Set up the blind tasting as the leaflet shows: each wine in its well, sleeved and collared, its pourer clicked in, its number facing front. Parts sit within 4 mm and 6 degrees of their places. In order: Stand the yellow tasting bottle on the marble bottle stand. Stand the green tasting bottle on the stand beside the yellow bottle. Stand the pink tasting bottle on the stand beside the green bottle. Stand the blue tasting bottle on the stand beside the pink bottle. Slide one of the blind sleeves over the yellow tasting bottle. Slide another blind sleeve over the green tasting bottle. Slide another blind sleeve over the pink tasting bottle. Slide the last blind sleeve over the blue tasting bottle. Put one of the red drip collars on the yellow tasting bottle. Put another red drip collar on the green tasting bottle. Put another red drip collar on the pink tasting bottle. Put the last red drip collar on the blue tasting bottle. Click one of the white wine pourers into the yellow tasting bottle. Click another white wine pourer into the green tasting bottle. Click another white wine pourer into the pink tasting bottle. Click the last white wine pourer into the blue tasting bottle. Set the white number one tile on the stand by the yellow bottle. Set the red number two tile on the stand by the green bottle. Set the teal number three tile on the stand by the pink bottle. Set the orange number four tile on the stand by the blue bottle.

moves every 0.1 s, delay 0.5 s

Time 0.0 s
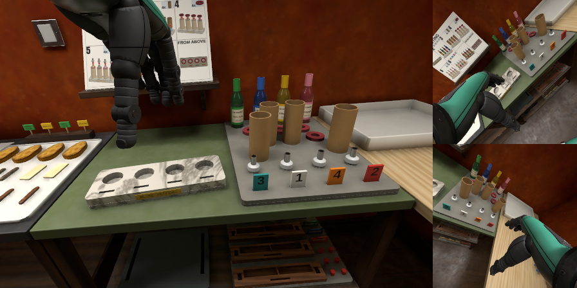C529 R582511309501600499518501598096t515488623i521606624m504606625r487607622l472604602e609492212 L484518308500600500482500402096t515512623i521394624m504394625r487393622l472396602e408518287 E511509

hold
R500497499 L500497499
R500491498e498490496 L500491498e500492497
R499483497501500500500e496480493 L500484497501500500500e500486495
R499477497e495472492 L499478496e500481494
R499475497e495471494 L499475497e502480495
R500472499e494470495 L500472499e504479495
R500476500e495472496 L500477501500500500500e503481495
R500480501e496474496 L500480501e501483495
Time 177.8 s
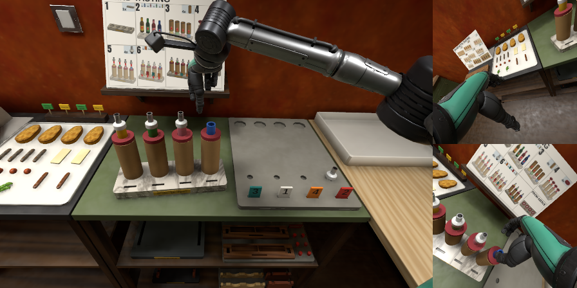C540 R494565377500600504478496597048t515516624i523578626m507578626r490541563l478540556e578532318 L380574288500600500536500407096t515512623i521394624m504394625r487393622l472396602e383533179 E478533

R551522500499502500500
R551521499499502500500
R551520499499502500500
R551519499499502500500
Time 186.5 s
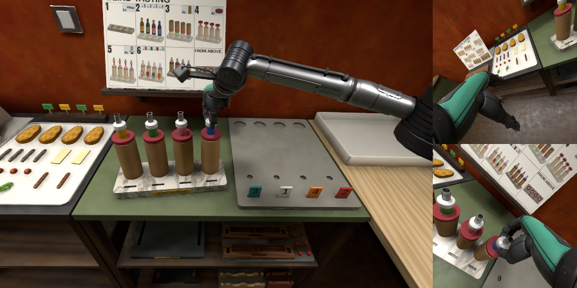C539 R500581379497600501477498597023t515527624i524564626m506565625r490543556l478542551e584538316 L380575288500600500536500407096t515512623i521394624m504394625r487393622l472396602e383533179 E478533

Rt503529489i498484494m500485494
hold
hold
R500501499
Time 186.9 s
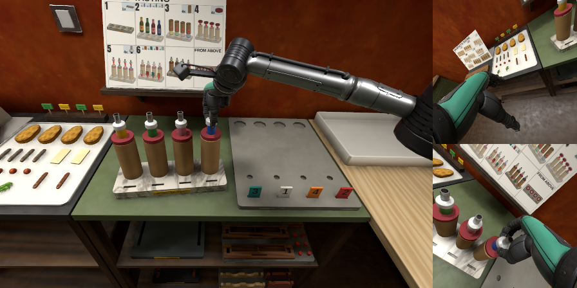C540 R500580379498600501478499597023t515527624i524564626m506565626r490543556l478542551e584538315 L380574288500600500536500407096t515512623i521394624m504394625r487393622l472396602e383533179 E478533

R500503499
hold
R500500500t503528490m499486494
hold
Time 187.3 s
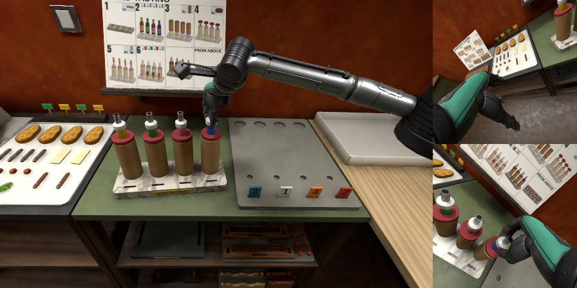C540 R500579379498600501477498597023t515527624i525564625m506565626r490543556l478542551e584538315 L380574288500600500536500407096t515512623i521394624m504394625r487393622l472396602e383533179 E478533

hold
Rt502522493i497488496m500489495
R500499500t501507498i499496499m501496499
Rt500499500i500501500m500501500
R500497500t500499500m500502500
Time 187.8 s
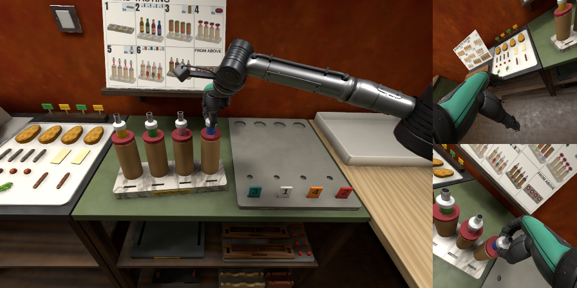C540 R500580379498600501477498597022t515527624i525564625m505565626r490543556l478542551e584538315 L380575288500600500536500407096t515512623i521394624m504394625r487393622l472396602e383533179 E478533

R501487499t500499500i500502500m500502500
R501475499t500499500i500502500m500502500e500489500
R500470499t500496500i500506500m500505500r500499501l500499501e499486500
R500474500t500491500i500511500m500510500r500497503
R499484500t500491500i499510500m501510500r500498506l500499504
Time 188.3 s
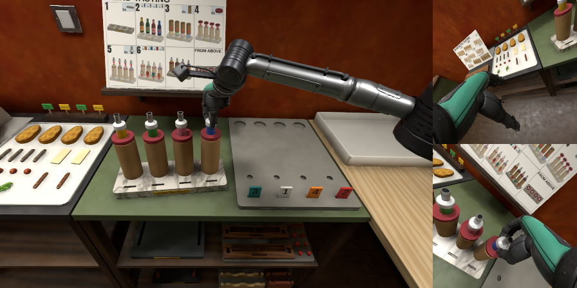C540 R500580379498600501477498597025t515525624i525565626m506566626r490543556l478542551e584538316 L380575288500600500536500407096t515512623i521394624m504394625r487393622l472396602e383533179 E478533

Rt500494500r500499504l501499504
Rr500500503l501499506
R501500500r500500502
Rr500500502l500500501
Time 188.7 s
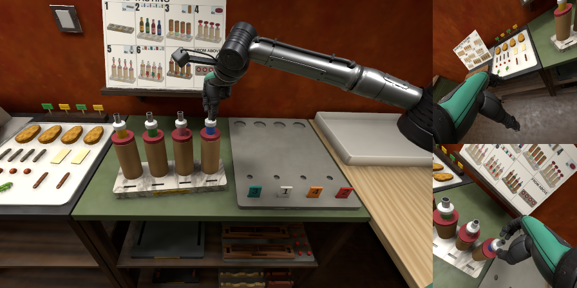C540 R500572379498600501478498597030t515523624i525568626m506569626r490543556l478541551e583534316 L380574288500600500536500407096t515512623i521394624m504394625r487393622l472396602e383533179 E478533

Rt500497501i499505501m499495498r500500502
Rt500489501i497514501m499479487r500500502
Rt500480500i495521500m499471471r500500502l500500501
Rt500478498i494521497m500473458r500500502
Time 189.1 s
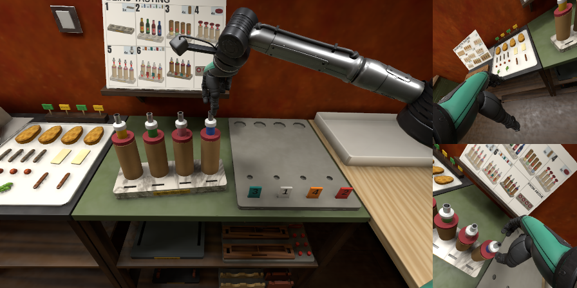C539 R499568379498600501477498597048t515515624i524578626m506579626r490540561l479540556e583533316 L380575288500600500536500407096t515512623i521394624m504394625r487393622l472396602e383533179 E478533

Rt500483498i494514497m501485466l500500502
Rm501494482
Rm500498493
Rm500500495
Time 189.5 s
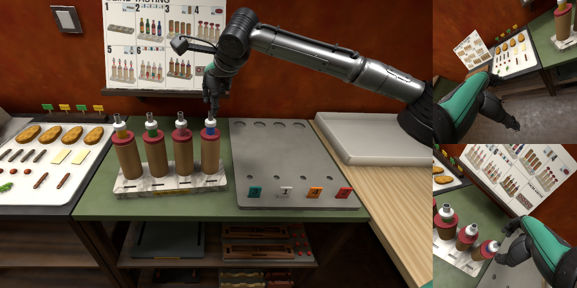C539 R500568379498600501478498597051t515511625i523584627m506571622r490540564l478540557e583533316 L380575288500600500536500407096t515512623i521394624m504394625r487393622l472396602e383533179 E478533

hold
Rl501499501
hold
hold
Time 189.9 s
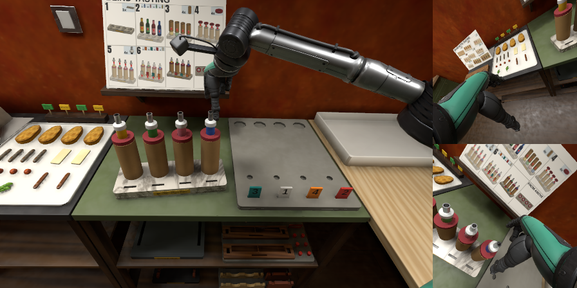C539 R500568379498600501478498597070t515489623i516604624m506544579r490540566l478540559e583533316 L380575288500600500536500407096t515512623i521394624m504394625r487393622l472396602e383533179 E478533

hold
hold
hold
hold
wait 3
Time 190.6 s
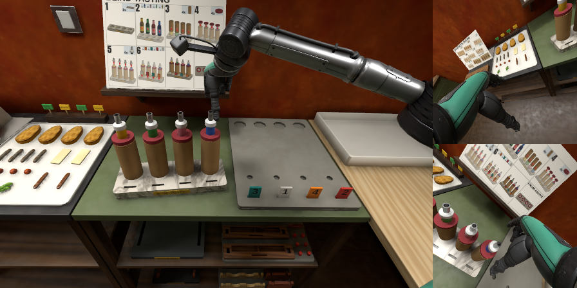C539 R500568379498600501478498597072t515488623i515606624m506544575r490540566l479539560e583533316 L380575288500600500536500407096t515512623i521394624m504394625r487393622l472396602e383533179 E478533

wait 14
R508494496500499500500t501501500i500495501
R518488492500497500500t500506502i500488502
R528489487501492499500t500512501i500483501
R534495484502486499500t500515501i500486501
R533503484502483498500i500488500
R530509486502482498500t500510500i500495500
R525513489502481498500t500511500i500496500
R521514490502481498500t500501500i500499500
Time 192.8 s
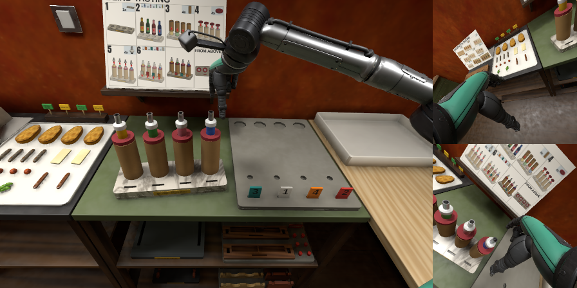C539 R505565377498600501474498597064t515491624i515597625m506544575r490540566l479539560e587533314 L380575288500600500536500407096t515512623i521394624m504394625r487393622l472396602e383533179 E478533

R518513491502481498500t501509499i501488499m500500498r500500499l500501499
R516512492502482498500t500500499i500498500m500500499r499500500l500501500
R514511493502482498500t500504500i500499500
R512511494502481498500m500500501r500500501
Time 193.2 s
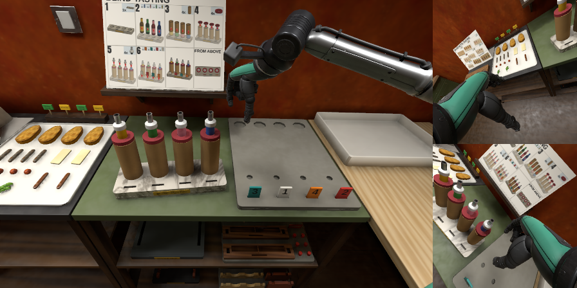C539 R518567371500600505451496587042t515506625i515583625m506544575r490540566l479539560e601535304 L380575288500600500536500407096t515512623i521394624m504394625r487393622l472396602e383533179 E478533

R511510495502481498500l500499500
R511510495502481498500t500501500
R511510496503482498500
R511512495503482498500
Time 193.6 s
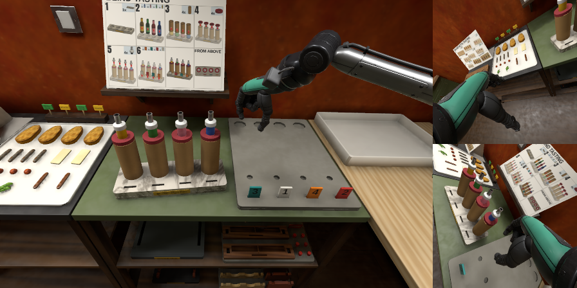C539 R526573367501600508429496570033t515513624i516577625m506544573r490540565l479539559e609537296 L380575288500600500536500407096t515512623i521394624m504394625r487393622l472396602e383533179 E478533

R513513494502481498500
R515515493502481498500
R519520491502482498500
R523526489502482497500
